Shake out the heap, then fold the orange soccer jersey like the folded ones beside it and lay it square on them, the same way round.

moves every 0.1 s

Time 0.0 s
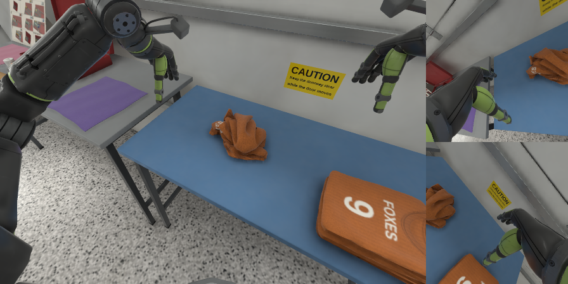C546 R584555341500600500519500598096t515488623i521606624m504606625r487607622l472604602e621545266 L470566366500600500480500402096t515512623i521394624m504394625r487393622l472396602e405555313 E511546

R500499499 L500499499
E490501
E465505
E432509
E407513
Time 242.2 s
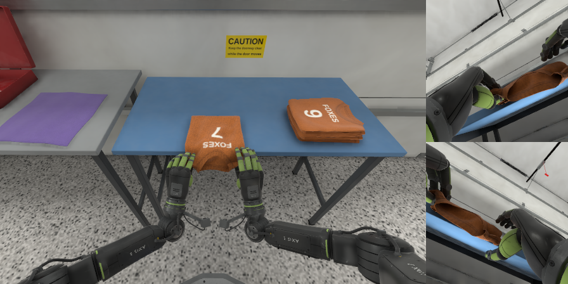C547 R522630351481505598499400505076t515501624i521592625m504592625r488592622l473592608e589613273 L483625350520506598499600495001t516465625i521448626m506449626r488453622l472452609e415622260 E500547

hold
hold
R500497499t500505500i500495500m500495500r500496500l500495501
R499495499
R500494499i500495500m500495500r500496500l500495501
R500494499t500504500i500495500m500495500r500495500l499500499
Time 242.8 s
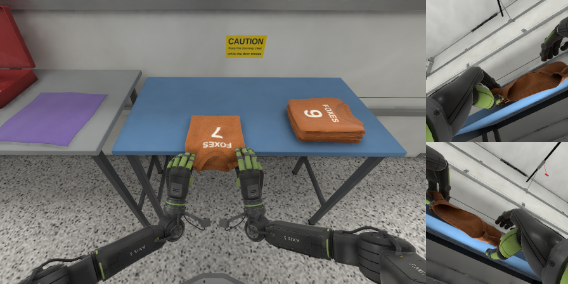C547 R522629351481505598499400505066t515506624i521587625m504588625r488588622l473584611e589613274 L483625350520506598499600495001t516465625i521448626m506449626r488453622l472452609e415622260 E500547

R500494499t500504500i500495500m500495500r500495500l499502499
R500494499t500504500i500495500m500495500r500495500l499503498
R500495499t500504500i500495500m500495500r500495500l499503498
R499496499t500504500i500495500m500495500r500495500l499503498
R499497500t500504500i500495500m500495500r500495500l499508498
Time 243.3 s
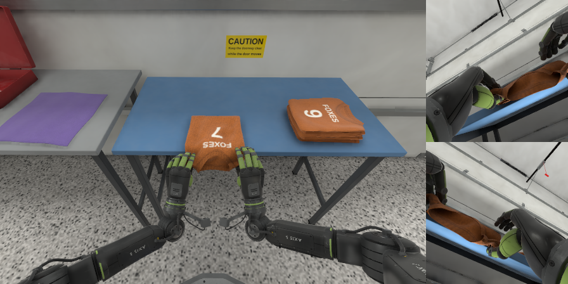C547 R522627351481505598499400505053t515511624i521579625m504580625r488581622l473582611e591612273 L483625350520506598499600495001t516465625i521448626m506449626r488453622l472452609e415622260 E500547

R500498500t500504500i500495500m500495500r500495500
R500498499t500504500i500495500m500495500r500495500
Rt500504500i500495500m500495500r500495500
R500498498t500504500i500495500m500495500r500495500
Rt500504500i500495500m500495500r500495500
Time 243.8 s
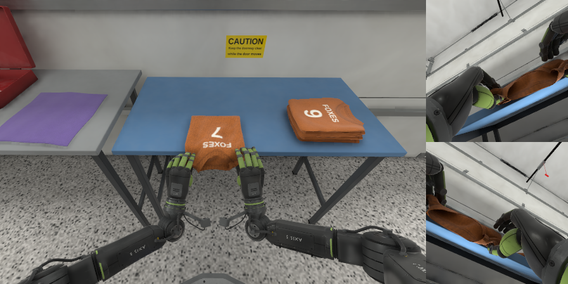C547 R522626351481505598499400505040t515517624i521572625m504572625r488573622l472590609e591612273 L483625350520506598499600495001t516465625i521448626m506449626r488453622l472452609e415622260 E500547

Rt500504500i500495500m500495500r500495500
Rt500504500i500495500m500495500r500495500
R500498499t500504500i500495500m500495500r500495500
Rt500504500i500495500m500495500r500495500
Rt500504500i500495500m500495500r500495500
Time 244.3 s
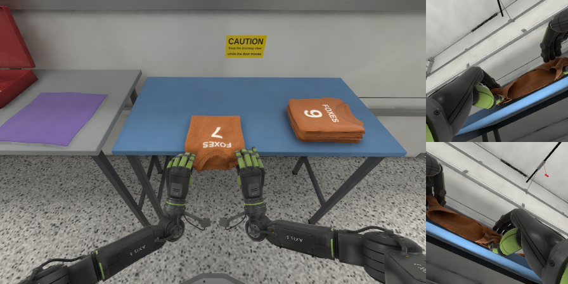C547 R522626350481505598499400505027t515522624i521564625m504564625r488565622l472590609e591612273 L483625350520506598499600495001t516465625i521448626m506449626r488453622l472452609e415622260 E500547

R500499499t500505500i500495500m500495500r500494500
Rt500505500i500495500m500495500r500494500
Rt500505500i500495500m500495500r500494500
R500498499t500505500i500495500m500495500r500494500
Rt500505500i500494500m500495500r500494500
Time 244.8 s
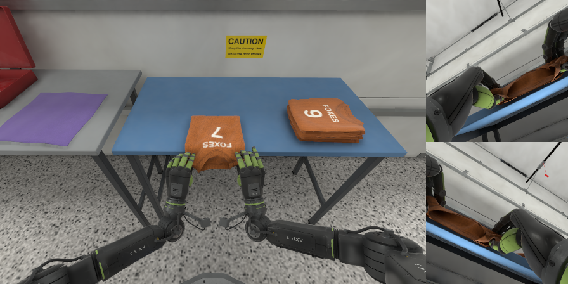C547 R522625350481505598499400505013t515529625i521557626m504557626r488556622l472590609e591612273 L483625350520506598499600495001t516465625i521448626m506449626r488453622l472452609e415622260 E500547

R500499499t500505500i500494500m500495500r500494500
R500499499t500505500i500494500m500494500r500494500
Rt500505500i500494499m500494500r500494499
Rt500506499i500494498m500494499
Rt500507499m500495499
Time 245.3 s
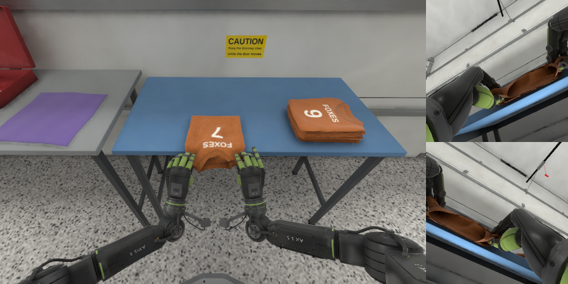C547 R522625350481505598499400505002t515533625i521550625m504550626r488548621l472590609e592612273 L483625350520506598499600495001t516465625i521448626m506449626r488453622l472452609e415622260 E500547

Rt500509497i499495498m500497498
Rt502524491i498488495m501493496l500499500
Rt504537482i497480490m501489493
Rt505541479i498477489m501488493l500498501
Rt505540479l500497501
hold
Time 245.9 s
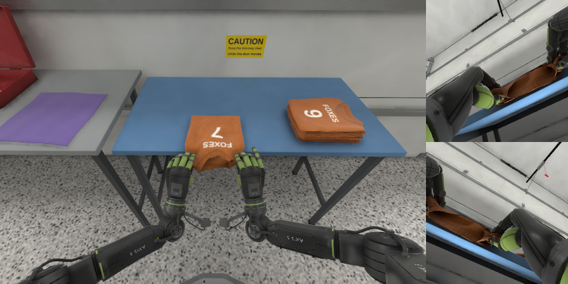C547 R522625350481505598499400505000t516535625i521549625m507549626r488547621l472588610e592612273 L483625350520506598499600495001t516465625i521448626m506449626r488453622l472452609e415622260 E500547

Rl500499500
hold
hold
R500491502498500499500l500499500 L500491502499500501500
R500483504496500498500 L500483504496501501500
R501477506494500498500 L500477506494501501500
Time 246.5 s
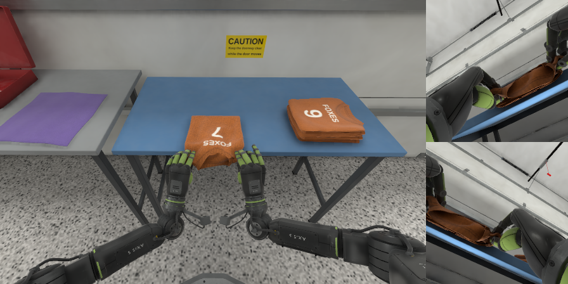C547 R522622351481509598498400508000t516535625i521549625m508549626r488547621l472586610e594610273 L483622351520508598498600492001t516465625i521448626m506450626r488453622l472452609e413621260 E500547

R501474507494500499500 L500475507494500501500
R501472509494499499500 L500473508494500502500
R500473509493499498500e513484506 L499472509493500502500
R500472510492499498500e512484508 L499471509492501501500
R500472510492499498500e510485507 L500472510492501501500
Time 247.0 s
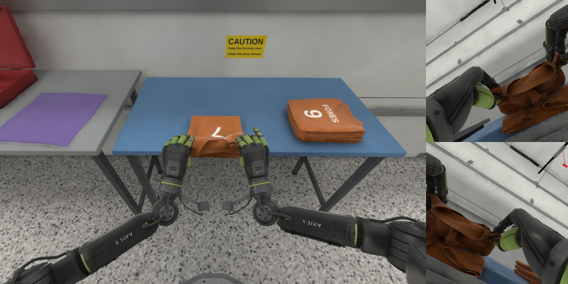C547 R523609356481522596495403522000t516535625i521549625m508549626r488547621l472586610e601603276 L483609356520522595495598479001t516465625i521448626m506450626r488453622l472452609e410619260 E500547

R500473512492500498500e508486507 L500473512492501502500
R500472514492500498500e506484510 L500472514492500502500
R500472517491499498500 L499472516491500502500
R500472519490499498500 L500471519490501502500
R500473520490499498500 L500473521490501502500
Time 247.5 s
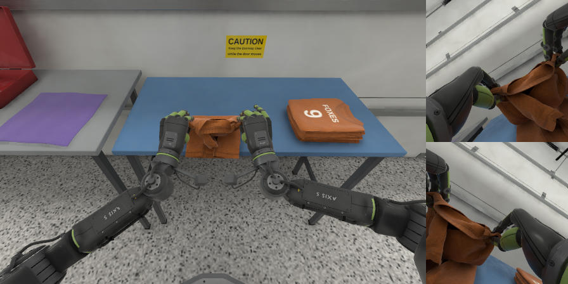C547 R523595364481539590491408538000t516535625i521549625m508549626r488547621l472586610e604594281 L483595365521538590491593463001t516465625i521448626m506450626r488453622l472452609e409615269 E500547

R500473521490499498500 L500474521490500502500
R500476522490499498500 L500476522490500502500e495473534
R500479522491500498500 L500480522490501502500e495471532
R500482523492500498500 L499482524491501502500
R499484524492499498500e495475517 L499484524492501502500
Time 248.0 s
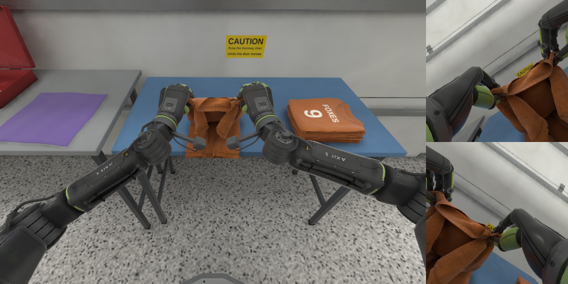C547 R523584377482555582488416553000t516535625i521549625m508549625r488547621l472586610e603583290 L483584377520554582487584447001t516465625i521449626m506450626r488453622l472452609e408602285 E500547

R499484525492499498500 L499485525492501502500
R500485526492499498500 L500486526492501502500
R500487527492499498500 L500487528492500501500
R500489528493499498500 L500488528492500501500
R500492527494500498500 L500491527493501502500
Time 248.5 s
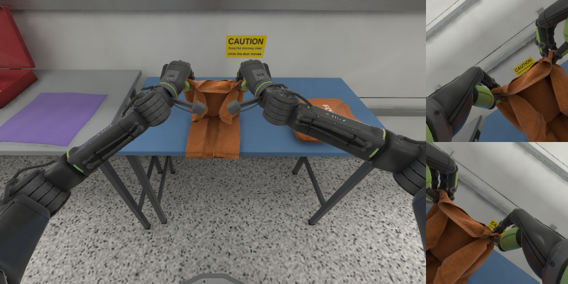C547 R523578391483567572484426565000t516535625i521549625m508549625r488547621l472586610e599571298 L483578392518567572484575435001t516465625i521449626m506450626r488453622l472452609e411589297 E500547

R500494527494500498500 L500494527494501502500
R499498526495500499500e485484513 L499498526495500501500
R500501526495500499500 L500501526496500500500e512484513
R500504526496500499500 L500504526496500501500
R500505525497500499500 L500504525497500501500
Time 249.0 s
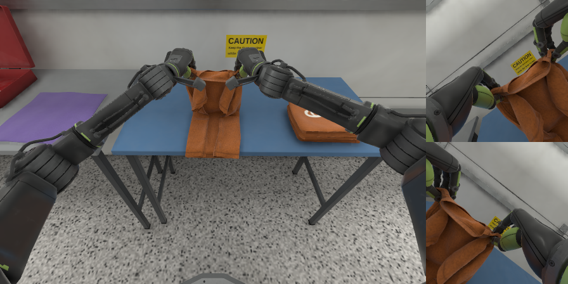C547 R523578406484574565482433572000t516535625i521549625m508549625r488547621l472586610e591563305 L483578406517574565481568429001t516465625i521449626m506450626r488453622l472452609e417578305 E500547

R500506522497500499500 L499506522497500501500
R500505519497500499500 L499505519497499501500
R500502511 L500502510
L500499502500500500500
hold
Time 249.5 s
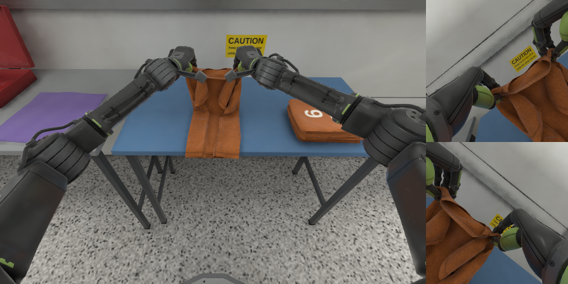C547 R523581414485577562481436575000t516535625i521549625m508549625r488547621l472586610e584561308 L483581414516576562481564426001t516465625i521449626m506450626r488453622l472452609e423575308 E500547

hold
hold
hold
hold
hold
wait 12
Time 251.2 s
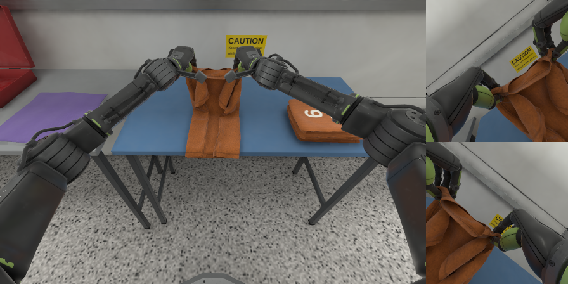C547 R523581414485577562481436574000t516535625i521549625m508549625r488547621l472586610e584561308 L483581415516576563481565426001t516465625i521449626m506450626r488453622l472452609e423575308 E500547

R498502493 L499502493
R497505487501500501500 L498506487
R496507482 L497508483
R497508481501501501500 L496508481501500500500
R497509480 L497510480
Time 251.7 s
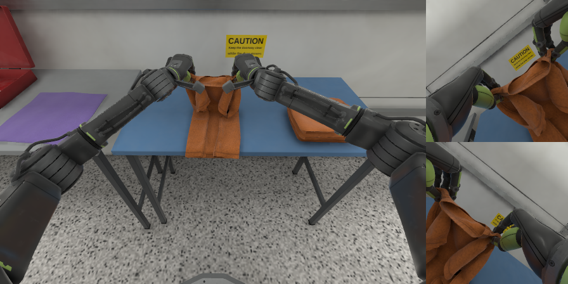C547 R521585407485576563482435574000t516535625i521549625m508549625r488547621l472586610e588566306 L482585407516576563481565427001t516465625i521449626m506450626r488453622l472452609e418580304 E500547

R498510479 L497511480501500499500
R498511478501500500500e509511493 L499512479
R499512478e510510492 L500513477
R500514477501500501500e511513490 L500513476501500500500
R500515476e510514490 L500514476e490513487
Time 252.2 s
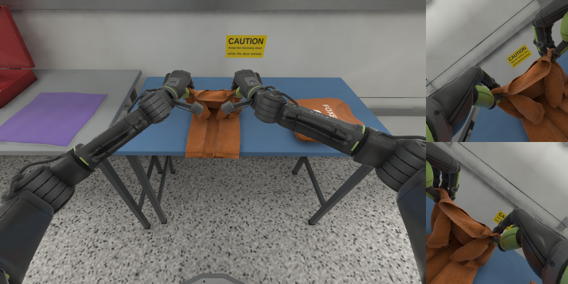C547 R521592395484575565483433573000t516535625i521549625m508549625r488547621l472586610e593572301 L481592396517574565482567428001t516465625i521449626m506450626r488453622l472452609e412589298 E500547

R500515476e509513490 L500515476e491512488
R500515476e509513490 L500516476e492514486
R500517476e508513490 L500517476500500500500e493515485
R500519476e507513489 L500518476e493514485
R500520477e506514489 L501519477e494514485
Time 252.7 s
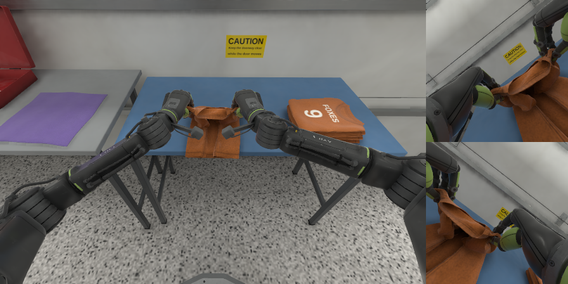C547 R520602383484575565483433573000t516535625i521549625m508549625r488547621l472586610e598580295 L481602383517574565482567428001t516465625i521449626m506450626r488453622l472452609e408596290 E500547

R500520477e506514489 L500520477e495514484
R500519479e505513490 L500520479e495513484
R500518481e504512490 L500518481
R500518485e502511492 L500518484
R500517487e502510492 L500517487
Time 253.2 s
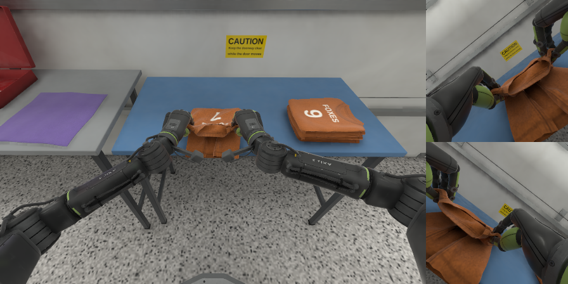C547 R521612373484575565483433573000t516535625i521549625m508549625r488547621l472586610e601587290 L481613373517574565482567428001t516465625i521449626m506450626r488453622l472452609e405603282 E500547

R500516488e501510493 L500516489
R500515489e501509493 L500515489
R500514491e500508494 L500514490
R500511493e500506495 L500511492
R500506495e500503498 L500506496
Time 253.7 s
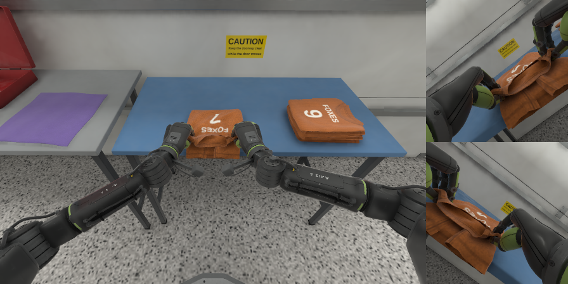C547 R521620369484575565483433573000t516535625i521549625m508549625r488547621l472586610e601591286 L481620369517574565482567428001t516465625i521449626m506450626r488453622l472452609e405608276 E500547

hold
L500499499
R500499500
hold
R499501499 L500502499
R499503499 L500504499
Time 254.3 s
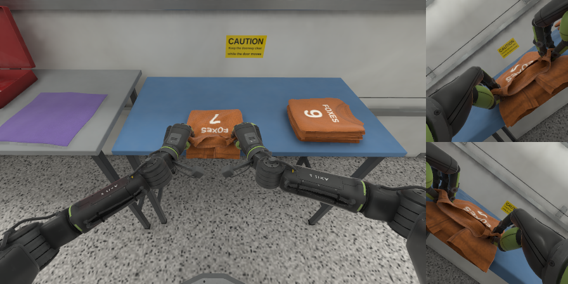C547 R520621368484575565483433573000t516535625i521549625m508549625r488547621l472586610e601592286 L481621369517574565482567428001t516465625i521449626m506450626r488453622l472452609e405608276 E500547

R500503499 L500503499
R500502500 L500503499
R500501500
R500501499 L500503499
R500501497 L500503497
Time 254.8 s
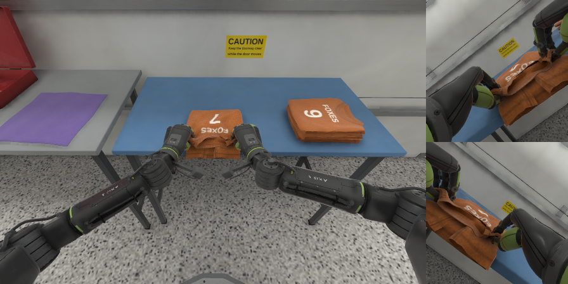C547 R520622369484575565483433573000t516535625i521549625m508549625r488547621l472586610e601592286 L481622369517574565482567428000t516464625i521448626m506450626r488453622l472452609e406609276 E500547

R500501495 L500503494
R500501492 L500503492
R500501490 L500503490
R500501489 L500503489
R500501488 L500503489
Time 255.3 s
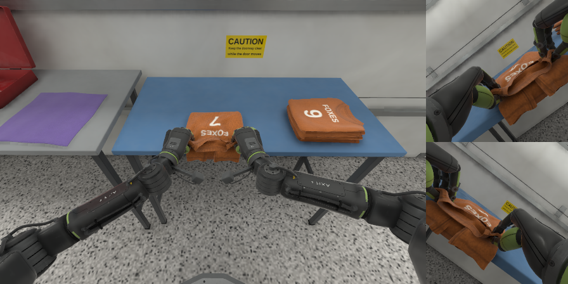C547 R520622364484574565483433572000t516535625i521549625m508549625r488547621l472586610e602593285 L481622365517574565482567428000t516464625i521448626m506450626r488453622l472452609e405609273 E500547

R500501490 L500503490
R500502493 L500503492
R500502496
R500501498500500500500
hold
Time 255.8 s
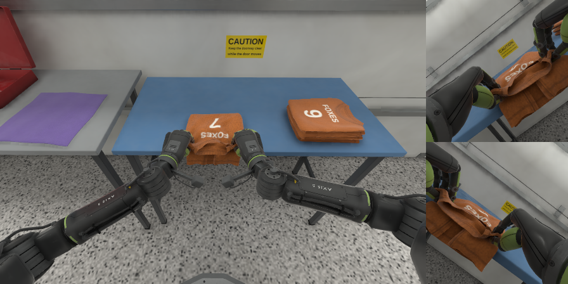C547 R520622362484574565483433572000t516535625i521549625m508549625r488547621l472586610e603594283 L481622363517574565482567428000t516464625i521448626m506450626r488453622l472452609e404610272 E500547

hold
hold
hold
hold
hold
